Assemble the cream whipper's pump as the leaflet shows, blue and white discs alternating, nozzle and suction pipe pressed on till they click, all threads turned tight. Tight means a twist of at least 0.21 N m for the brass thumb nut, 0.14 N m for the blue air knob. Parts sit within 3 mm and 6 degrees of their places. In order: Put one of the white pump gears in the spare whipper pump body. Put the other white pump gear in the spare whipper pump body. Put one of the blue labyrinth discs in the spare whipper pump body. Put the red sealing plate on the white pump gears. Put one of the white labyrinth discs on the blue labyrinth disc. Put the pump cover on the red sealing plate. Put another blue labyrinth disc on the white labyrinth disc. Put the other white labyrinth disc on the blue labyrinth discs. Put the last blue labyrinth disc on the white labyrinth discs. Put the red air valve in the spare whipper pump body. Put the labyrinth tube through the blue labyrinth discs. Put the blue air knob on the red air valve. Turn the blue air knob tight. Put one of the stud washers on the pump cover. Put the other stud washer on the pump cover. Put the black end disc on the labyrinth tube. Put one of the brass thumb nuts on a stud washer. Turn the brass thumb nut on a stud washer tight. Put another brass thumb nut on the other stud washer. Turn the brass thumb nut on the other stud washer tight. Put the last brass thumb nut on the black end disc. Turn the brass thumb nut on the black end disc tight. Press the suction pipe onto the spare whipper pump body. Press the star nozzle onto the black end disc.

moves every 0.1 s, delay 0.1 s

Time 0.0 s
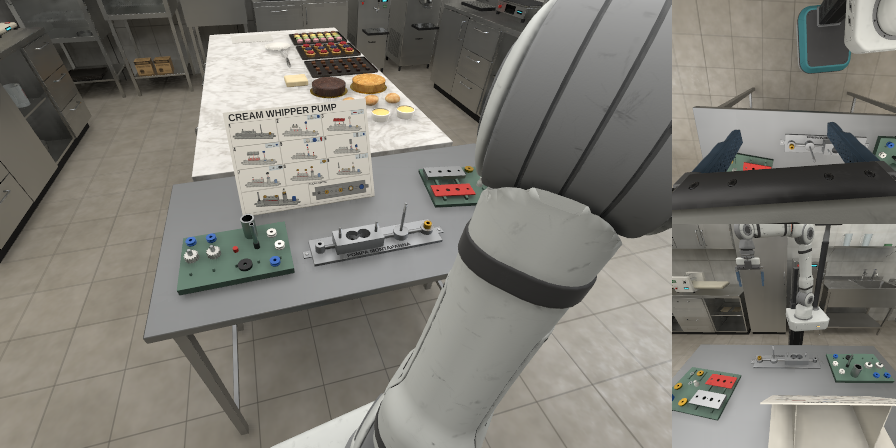C543 R594576362500600500407500464110e537517288

hold
B500500498
B500500491
B500500481
B500500469
R501500500 B500500457
B500500445
R501500499 B500500433
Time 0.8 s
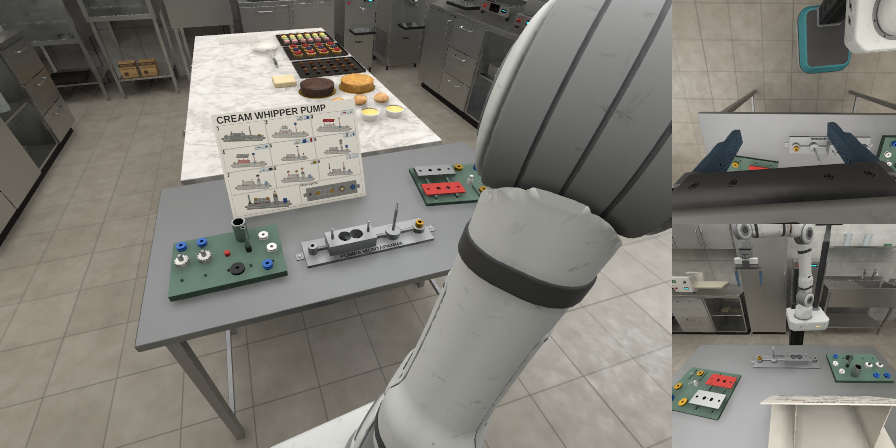C543 R594576362500600500407500464110e537517288

B500500423
B500500413
B500500404
R501500500 B500500396
B501499391
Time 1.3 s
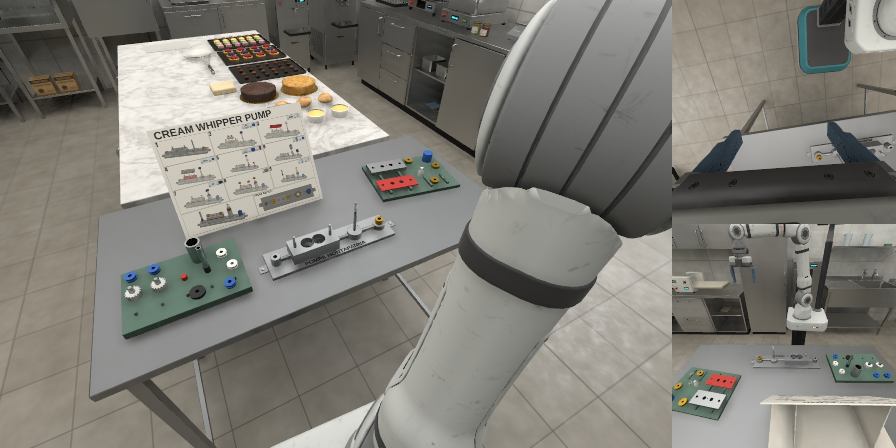C543 R594576362500600500407500464110e538517288

R501500500500501500500 B501499385
R500500499 B501499379
B501499377
B501499375
B501498375
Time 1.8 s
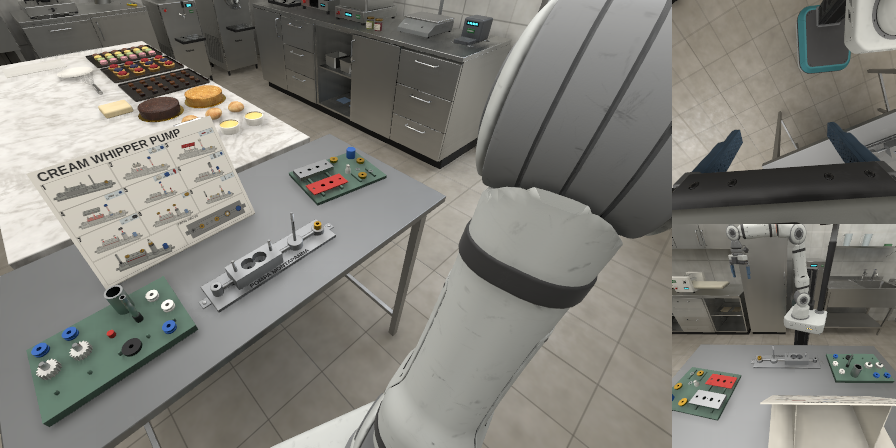C543 R594576362500600500407500464110e538517289

B500500377
B499500382
B500496389
B500497396
B498500404
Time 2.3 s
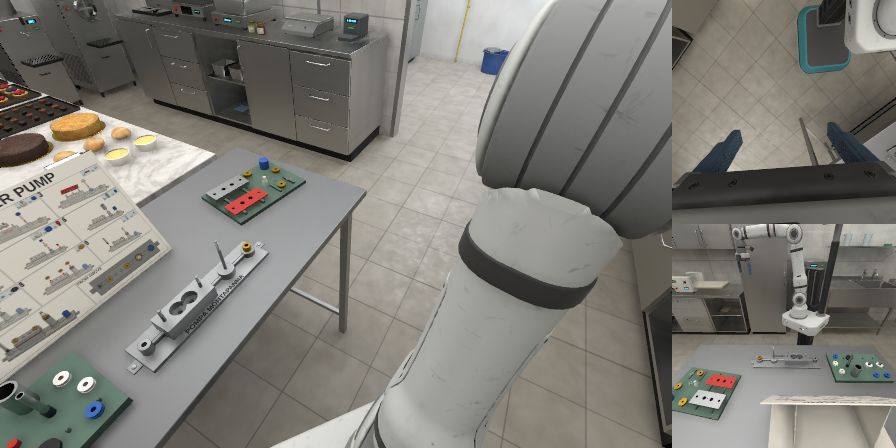C543 R594577362500600500407499464110e537517287

B499497411
R500501503 B500496421
B499499432
B499498441
B500496453
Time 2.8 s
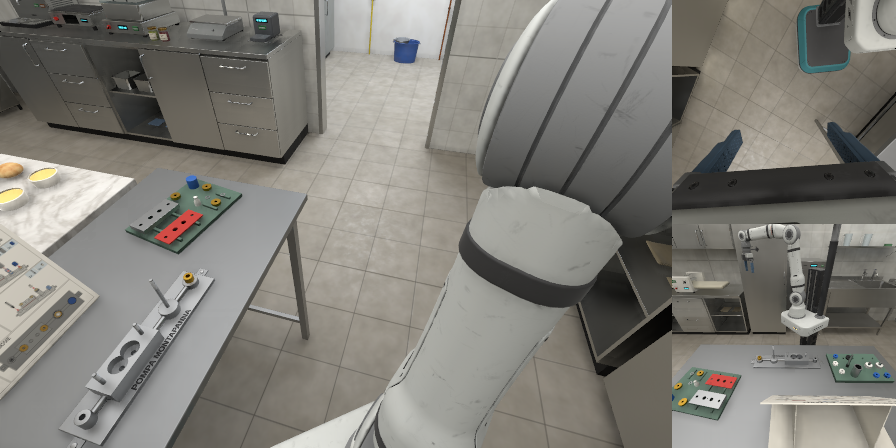C543 R594576362500600500407500464110e538517289

B499497465
R499500499500499500500 B499498476
R498498498 B502497485
R499501503 B508497491
B516497495
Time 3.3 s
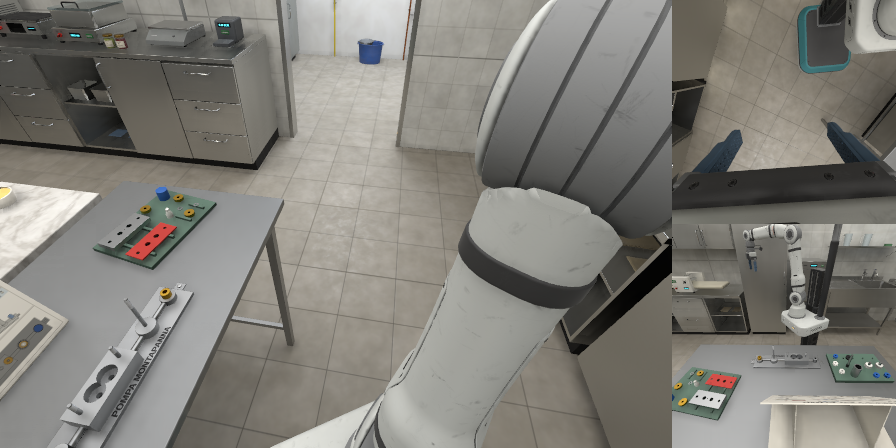C543 R594576362500600500407500464110e537517289

B525498501
B533499507
B539500511
B544500511
B548500510
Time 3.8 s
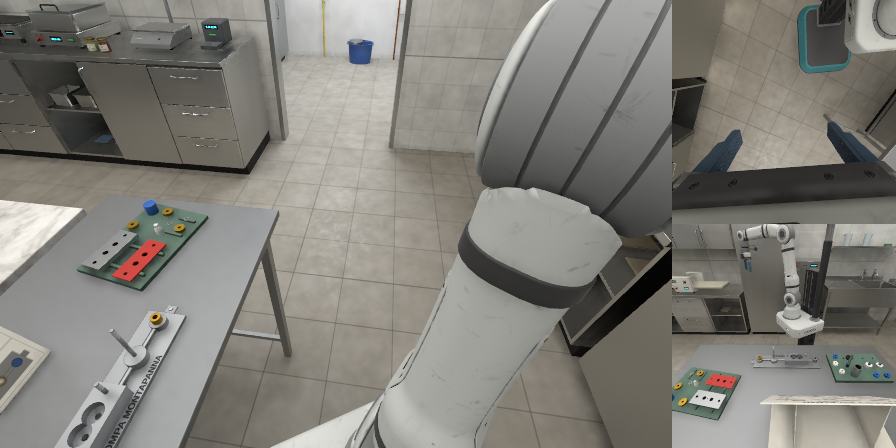C543 R594576362500600500407500464110e536517291

B551501510
B553501510
B552502510
B549502510
B545502510
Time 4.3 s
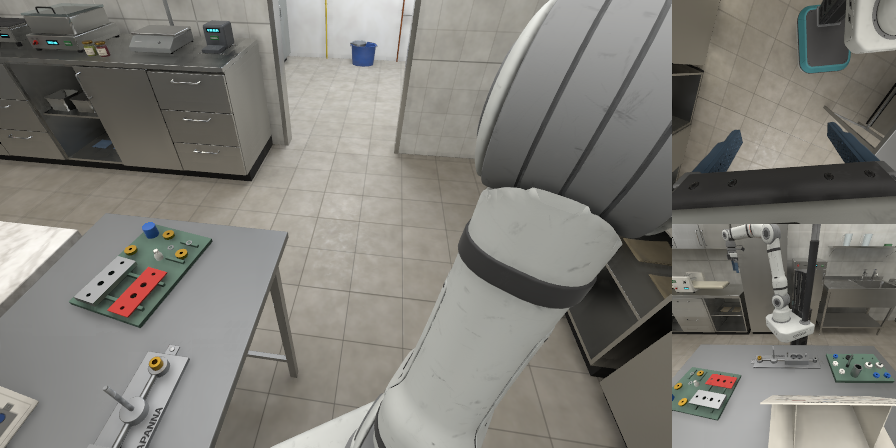C543 R594576362500600500407500464110e536517290

B540502509
B534503509
B526503509
B517503507
B508503505
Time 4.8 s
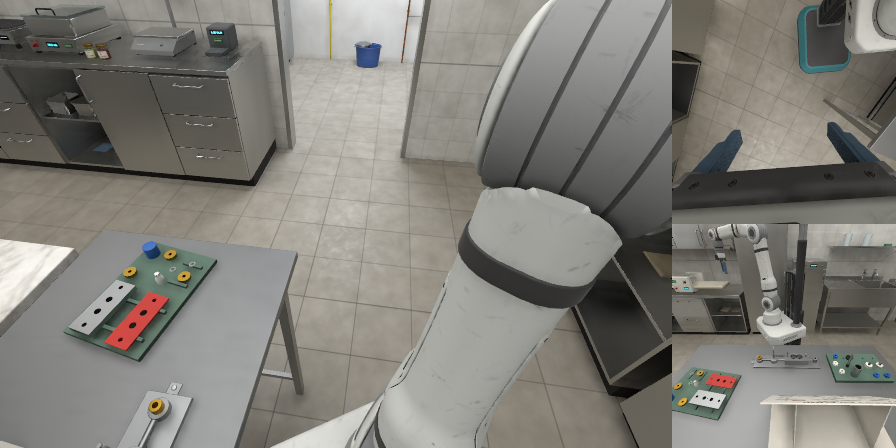C543 R594576362500600500407500464110e537517288

B502504508
B499504515
B499504526
B500504538
R499500501 B500504550
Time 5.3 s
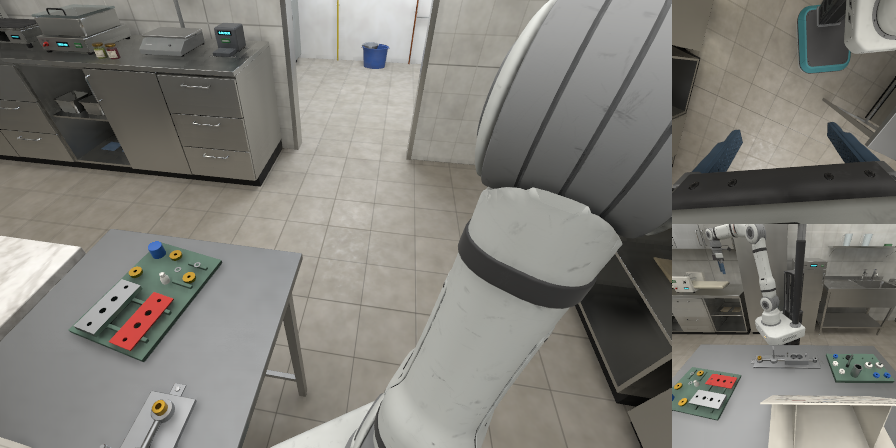C543 R594576362500600500407500464110e536517288

B500503562
B500504575
R499500500 B499504586
R499500500 B499503595
R500500500 B499504603
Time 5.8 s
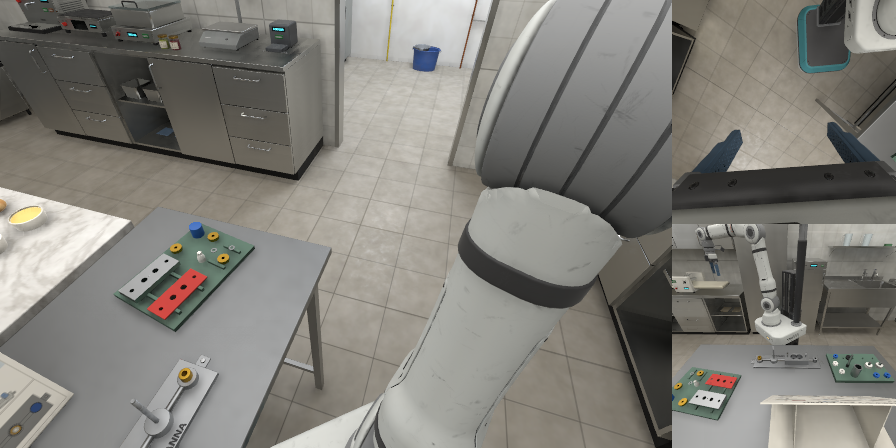C543 R594576362500600500407500464110e536517288

B500504610
R498500501500499500500 B500503616
B500504620
B501506618
B498502615
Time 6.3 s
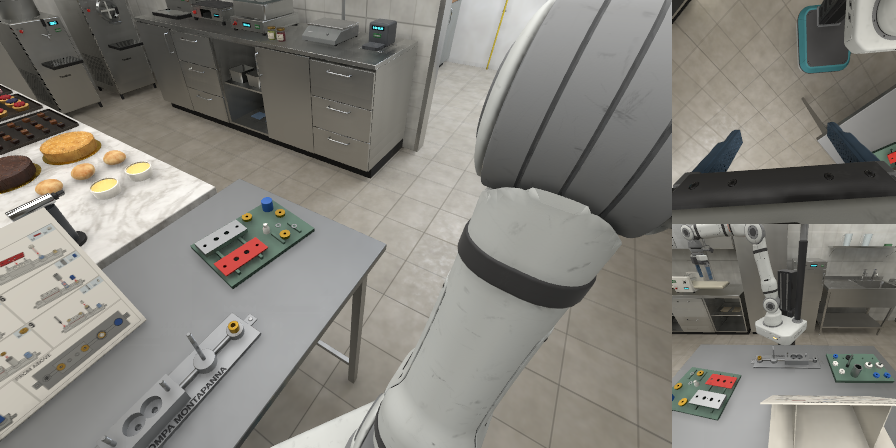C543 R593576363499600500407500463110e536517289

B498503616
B500508608
B498504599
B496502593
B498507581
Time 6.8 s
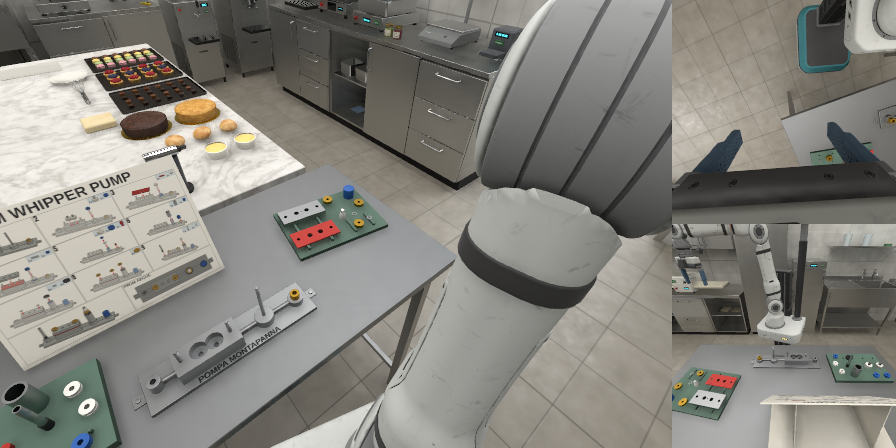C543 R593576363500600500407500463110e535517289

B497507573
R498499500 B496504566
B498507557
R498500501 B498508546
R496499501 B498506536
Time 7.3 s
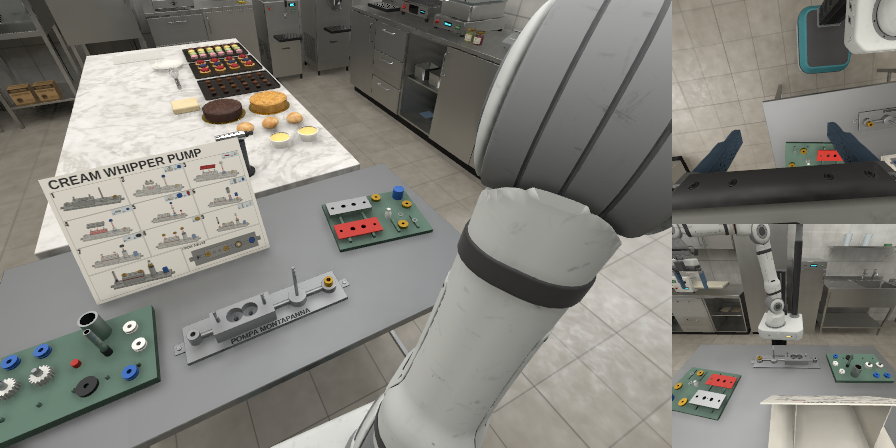C543 R593576362500600500407500463110e537517288

R506500498500501500500 B498507526
hold
R498500501
hold
hold
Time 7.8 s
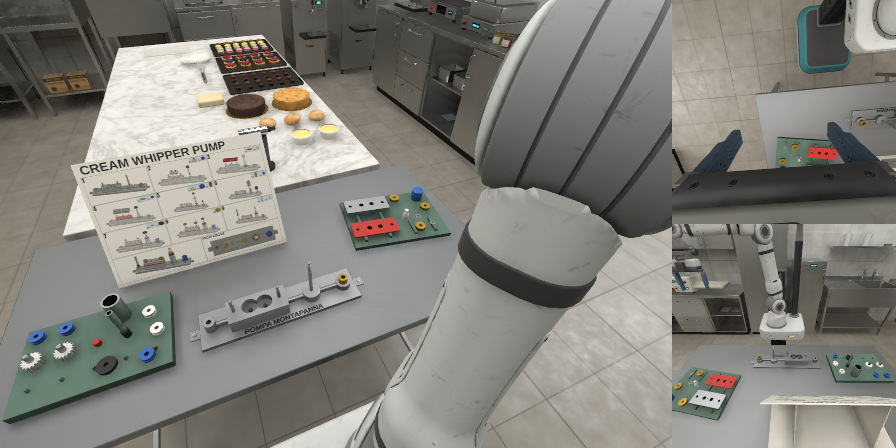C543 R594576362500600500407500464110e537517288

hold
hold
hold
hold
B500500500
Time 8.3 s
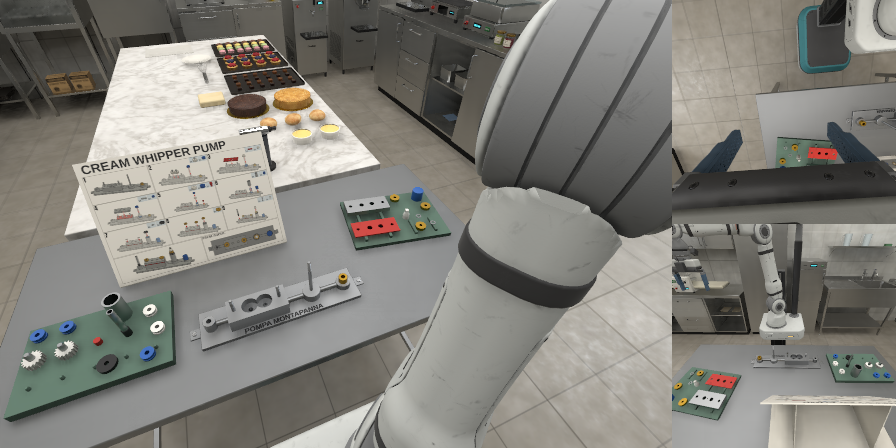C543 R594576362500600500407500464110e537517288

R500497500
R500490500e500491500
R500481500e500482500
R500475500e500477500
R500475500e500478500
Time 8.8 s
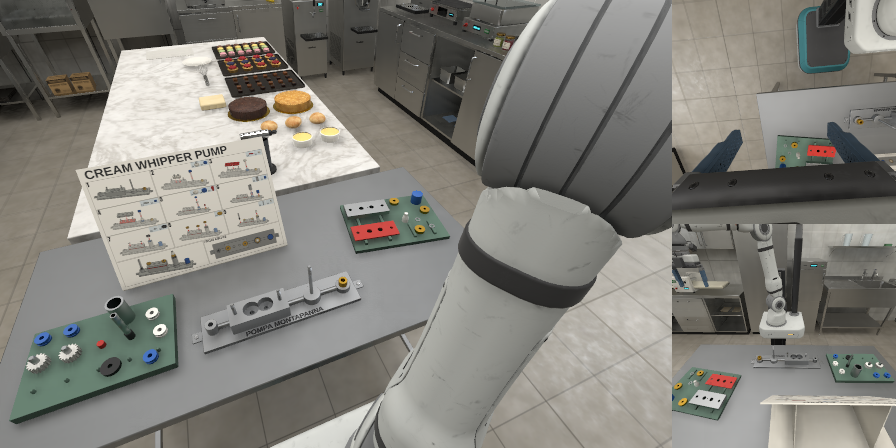C543 R594575362500600500407500464110e537517288

R500477500e500478500
R500482500e500478500
R500491500e500485500
hold
hold
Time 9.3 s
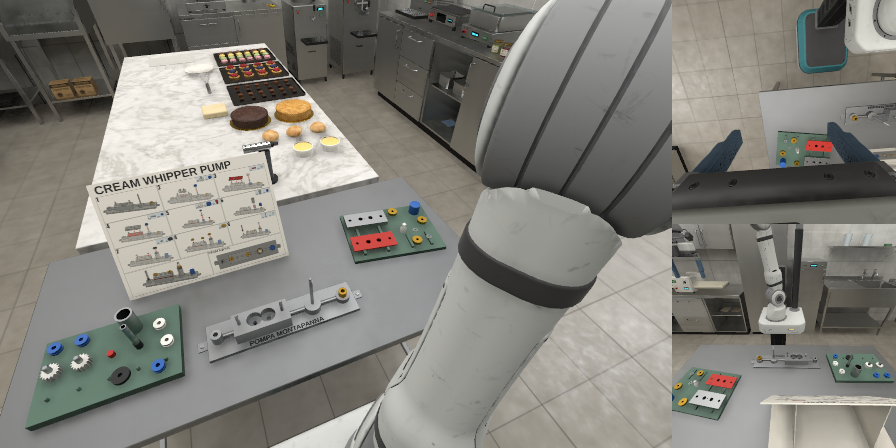C543 R594576362500600500407500464110e537517288

hold
hold
R488504498500500500460
R475509496500500500460
R461513494500500500460
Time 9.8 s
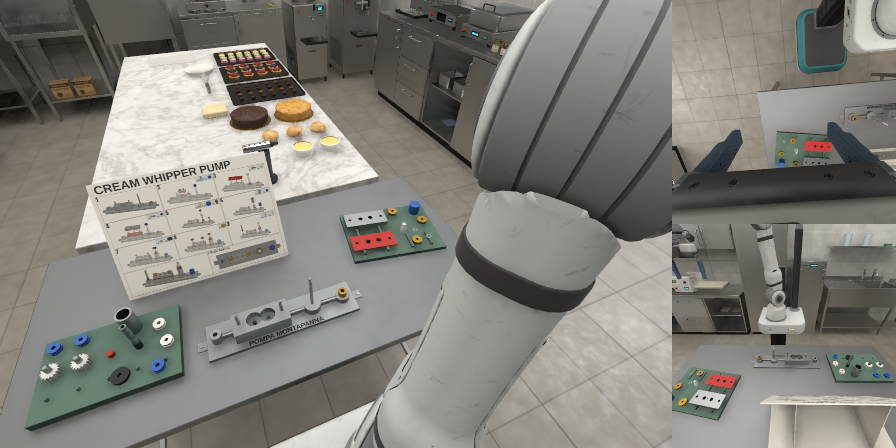C543 R589578362500600500407500464105e534516286

R453515492500500500460
R450517492500500500460
R448518492500500500460
R448518492500500501460
R448518492500500501460
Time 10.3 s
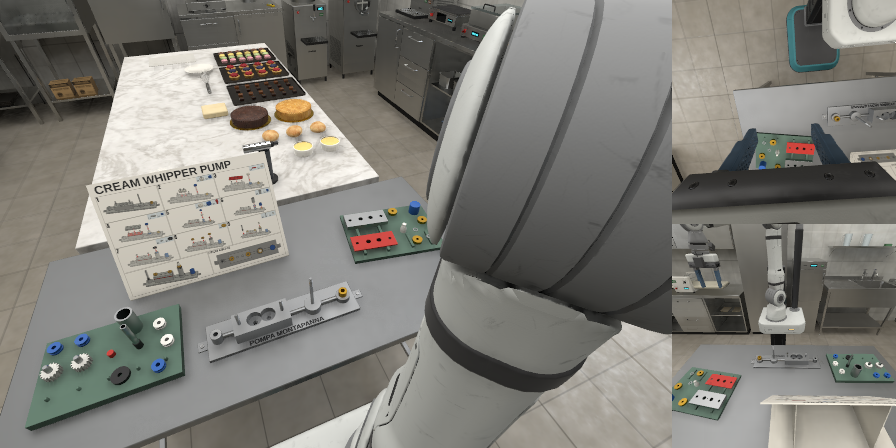C543 R563587358501600500407500464060e525515273

R448518492500500501462
R448518492
R448518492
R448518492
R447518492
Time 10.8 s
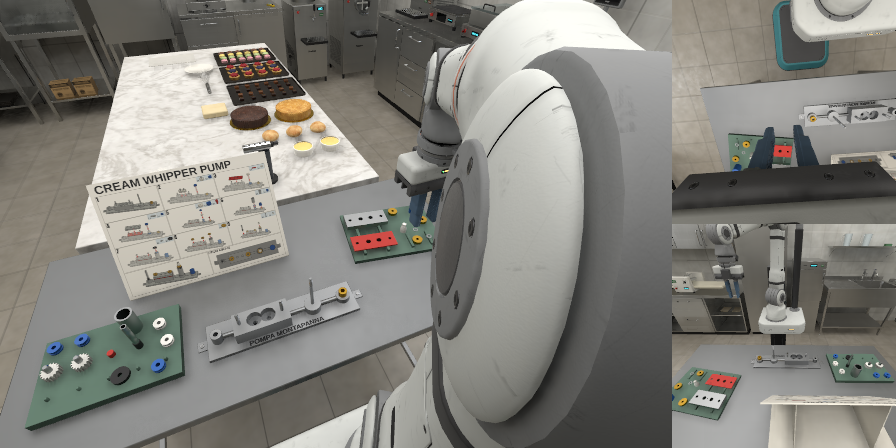C543 R536596353501600500407500464022e525516263

R447518492
R448518492
R448518493
R447518493
R447518493
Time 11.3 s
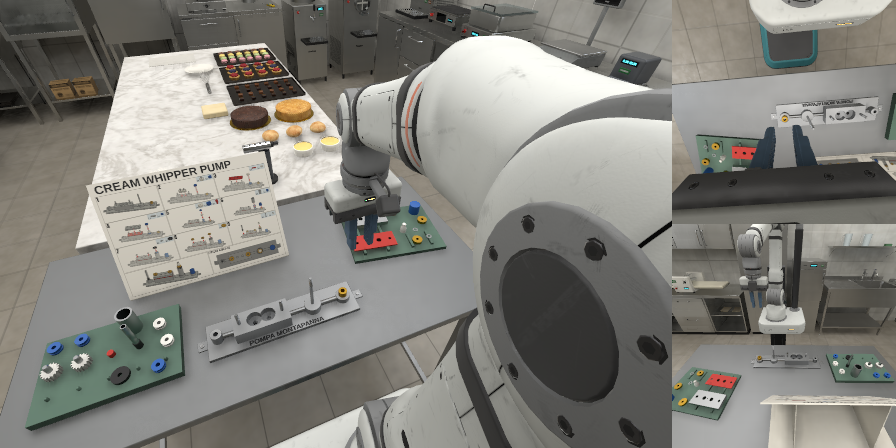C543 R509606349501600500407501464022e529516263

R447518493
R447518492
R447518492
R447518493
R446518493
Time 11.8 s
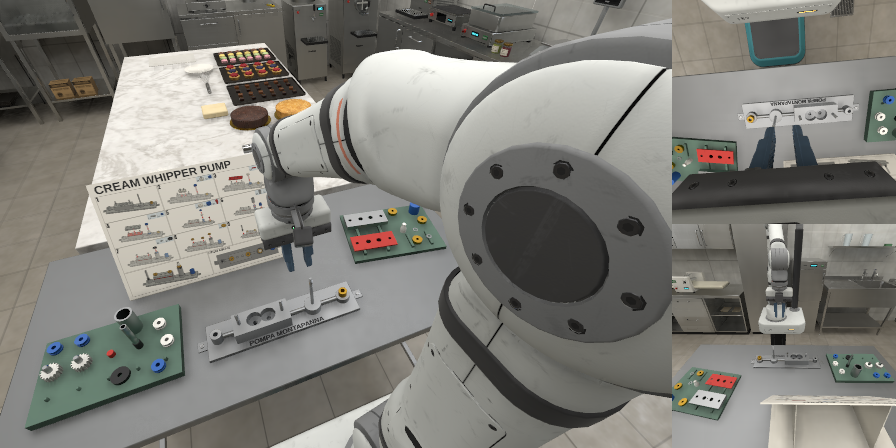C543 R482616344501600500407501464022e527515274

R446518493
R447518493
R447518493
R446518493
R446518493
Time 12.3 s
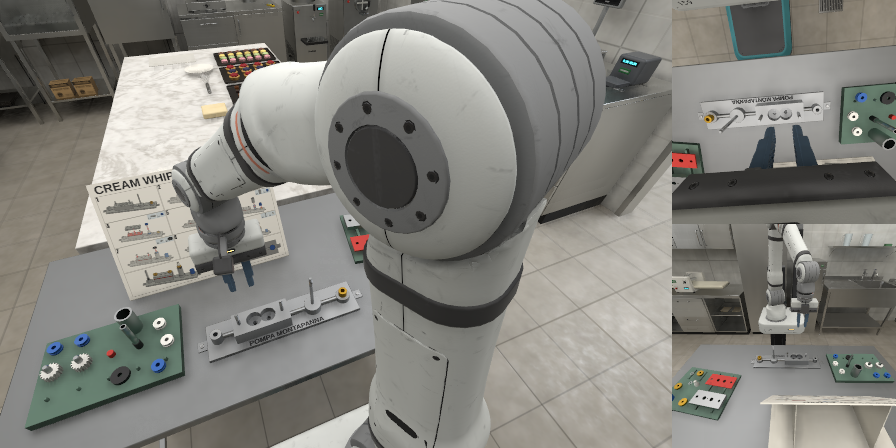C543 R455625340501600500407501464022e513517287

R446518494
R446519493
R446519493
R446518493
R446518493
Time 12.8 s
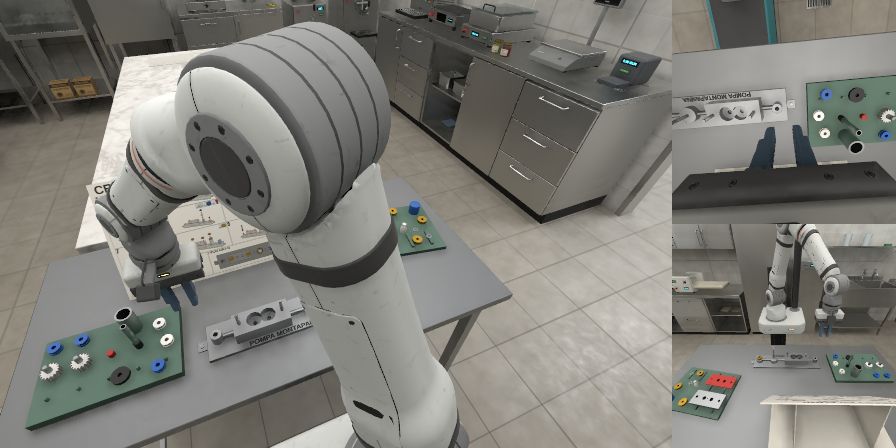C543 R427635336501600500407501464022e493523296

R446518493
R447519493
R447518493
R447518492
R446518492
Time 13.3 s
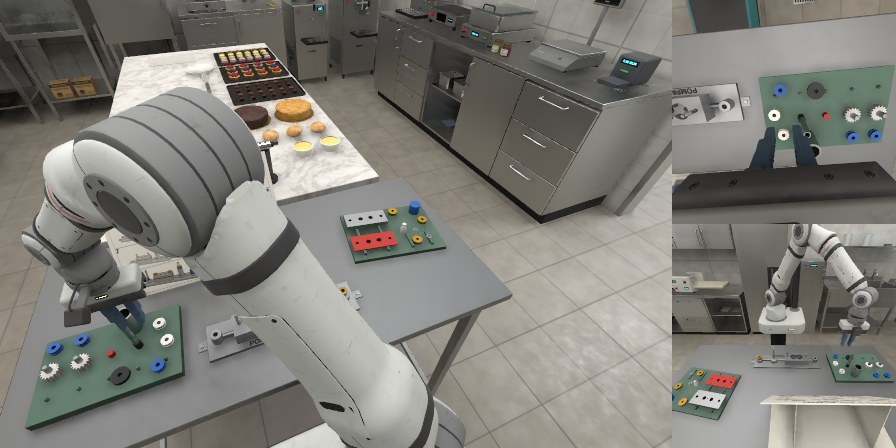C543 R400644331501600500407500464022e472535300

R447519493
R447519493
R450519493
R455519493
R468518496
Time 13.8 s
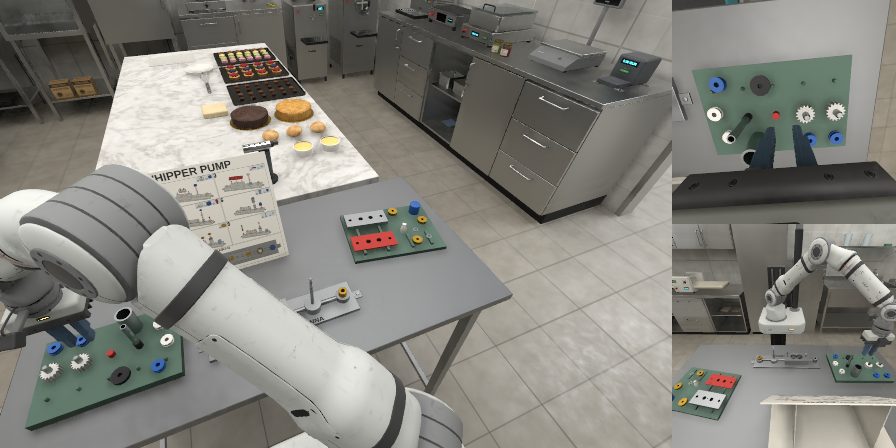C543 R374654327501600500407501464022e452553301

R483516498
R494509500
hold
R500500500
hold
R500501500
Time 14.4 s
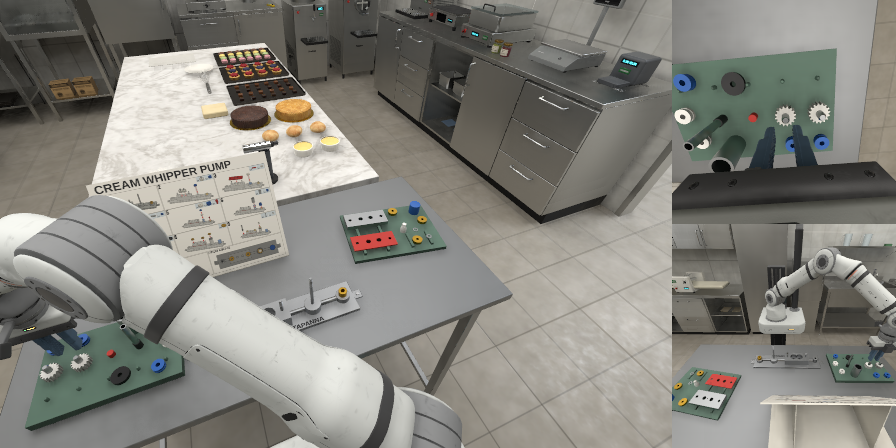C543 R369659327500600500407500464022e449558301

R500506498
R500512496
R500517495
R500518496
R500516498
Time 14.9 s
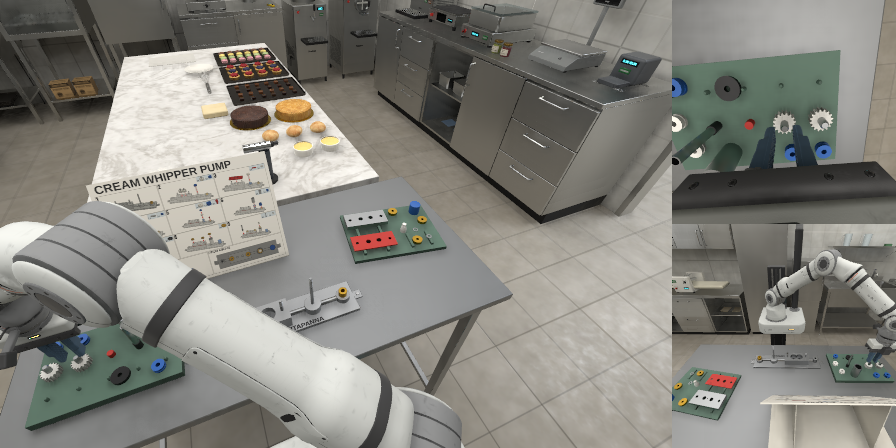C543 R369665325500600500407500464022e447560301

R500512499
R500507500
hold
hold
R500499500500501500478
hold
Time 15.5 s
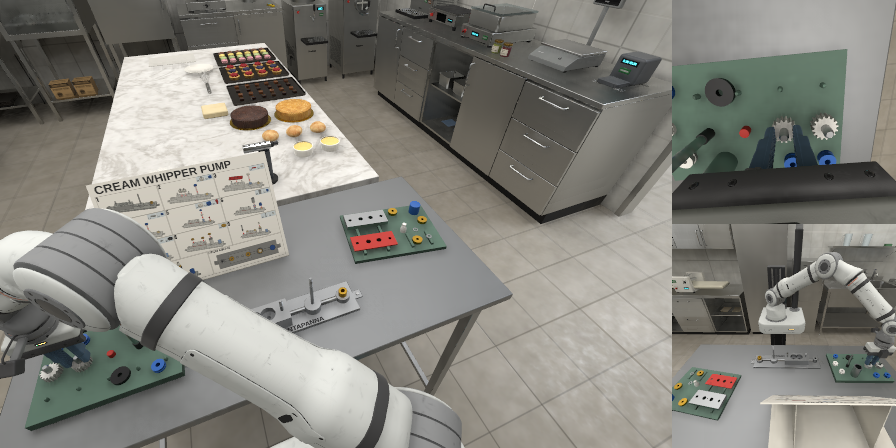C543 R369669325500600500407500464022e446562301

hold
hold
hold
hold
R500491500
R503482500
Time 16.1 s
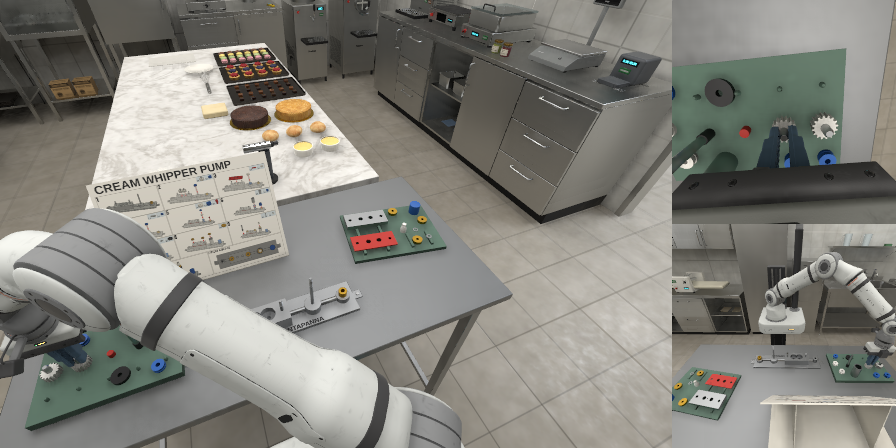C543 R369668325500600500407500464011e446561301

R514478498
R528480496
R542482496
R552486496
R557488500
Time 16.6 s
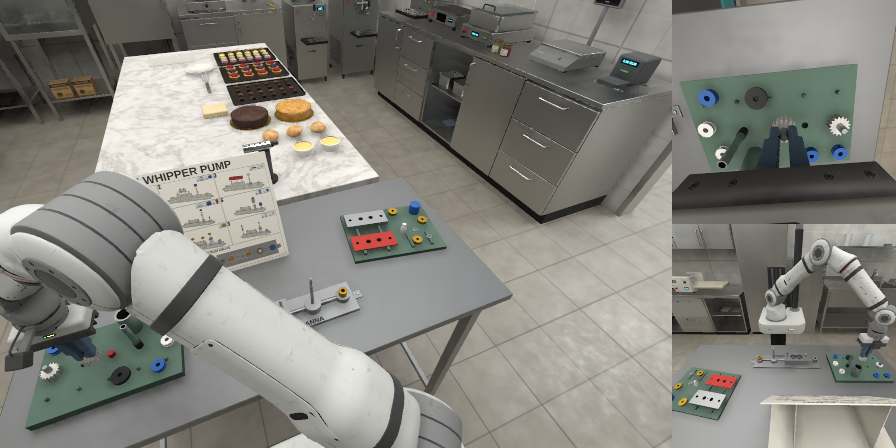C543 R385658323499600500407499464011e458546299

R557488505
R555488511
R554488516
R553489519
R553489521
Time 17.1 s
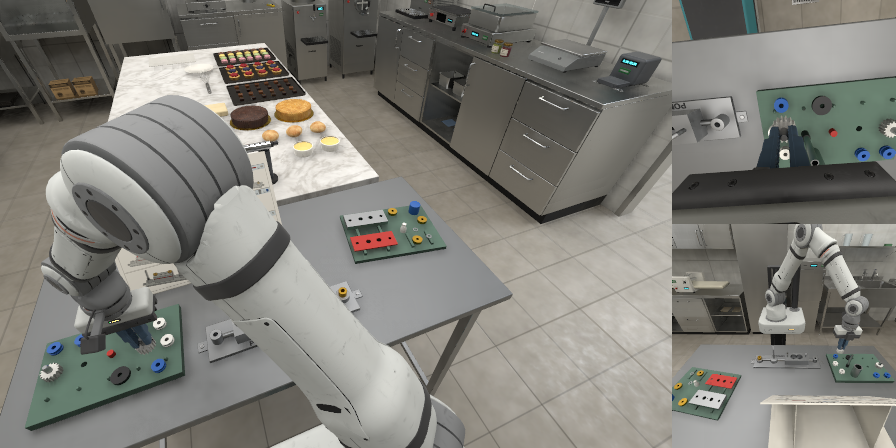C543 R413652329499600500407499464011e477531299

R552488522
R551488523
R551488524
R551489525
R551491525
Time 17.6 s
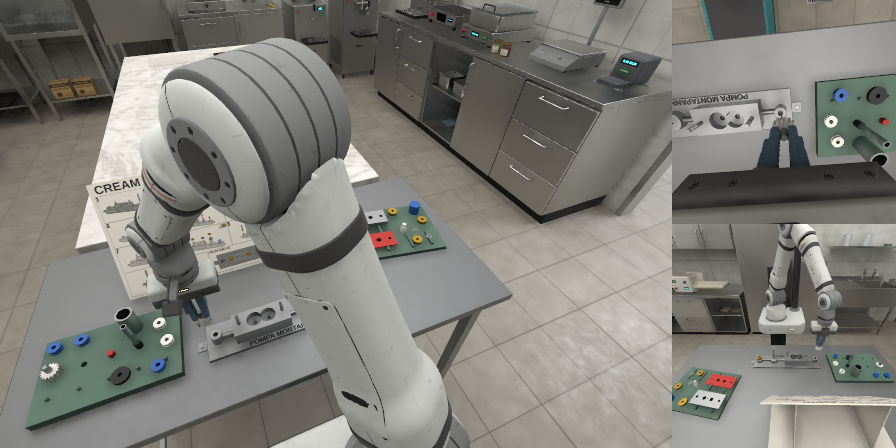C543 R440646342499600499407499465011e495524300

R549497524
R538515519
R525533513
R511536506
R503527502
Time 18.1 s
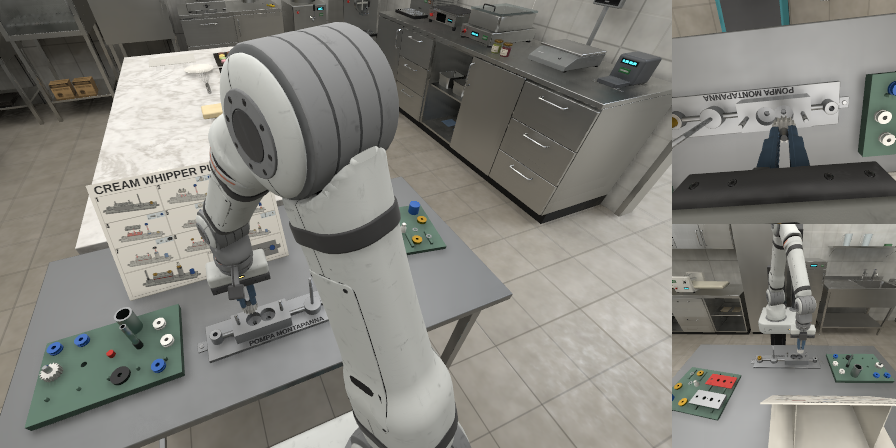C543 R457655350500600499407500464011e498524306

R500517500
R500511500
R500506500
hold
hold
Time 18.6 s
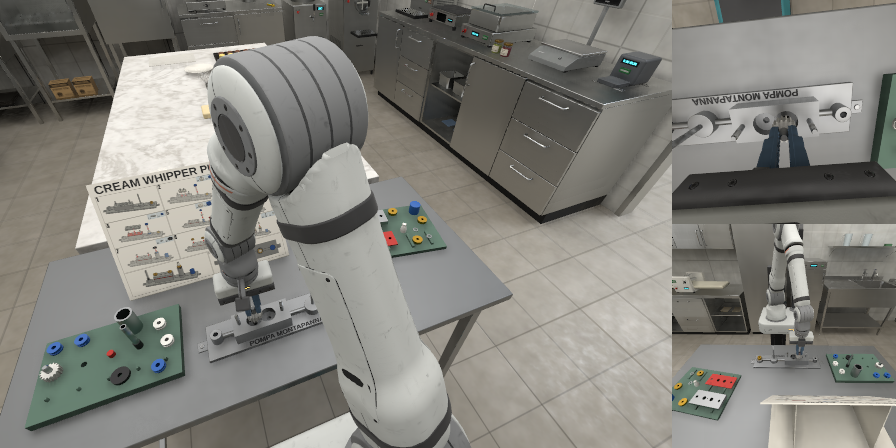C543 R457661350500600500407500464011e495527309

hold
hold
R499500499500501500500
R498501497
R499503497
R499504497
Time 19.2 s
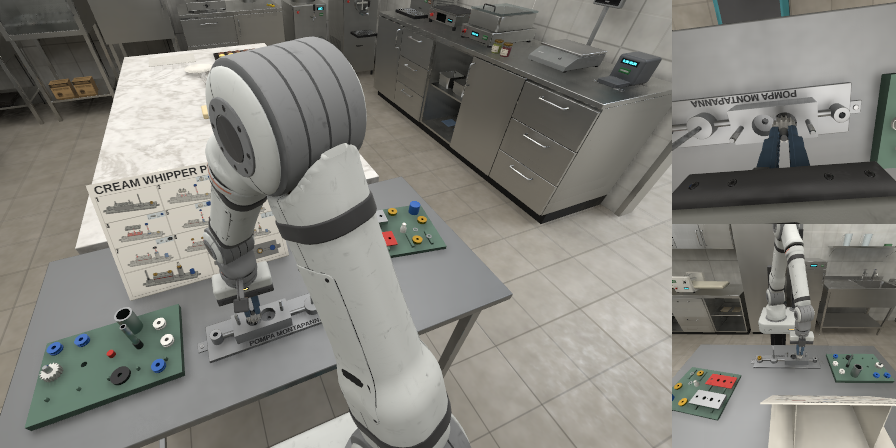C543 R457661349500600500406500465011e495527309

R500504498500501500500
R500505499
R500505500
R500505500
R500504500
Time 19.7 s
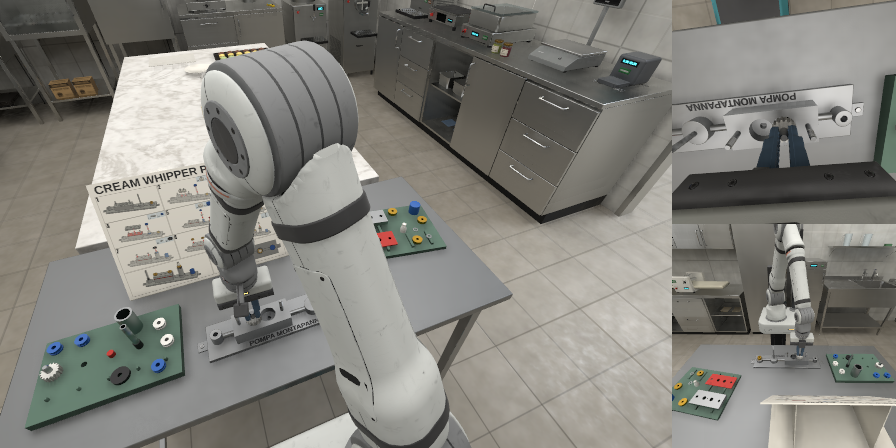C543 R457664349500600500406500466011e493528310

R500504500
R500505500
R500505500
hold
hold
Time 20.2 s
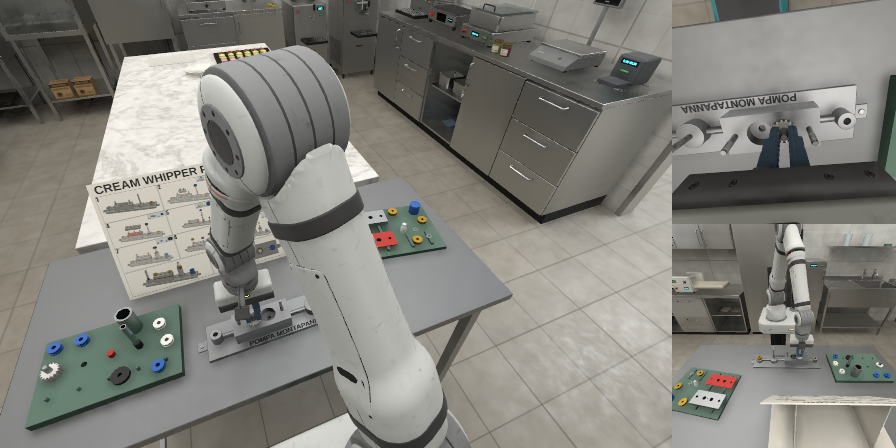C543 R457666349500600500406500466011e492529312

hold
R500500500500500500510
R500500500500500500508
hold
hold
hold
